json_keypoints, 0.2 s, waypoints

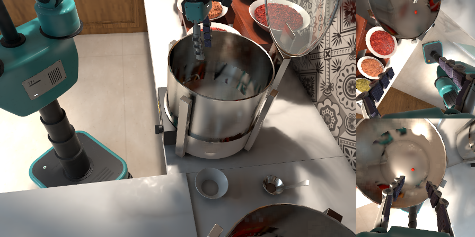R 646 286 450, 24 6 -97, 22 -98 0, 60. L 433 365 626, 0 0 -100, 0 -100 0, 116. Camera 982 -353 986, -34 52 -78, 80 60 5
{"right": {"points": [617.2, 278.9, 566.7, 637.3, 324.9, 450.6, 655.0, 246.8, 450.3]}, "left": {"points": [433.2, 365.4, 745.5, 432.9, 297.2, 625.7, 432.9, 433.2, 625.4]}}

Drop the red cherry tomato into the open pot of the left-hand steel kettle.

{"done": true}
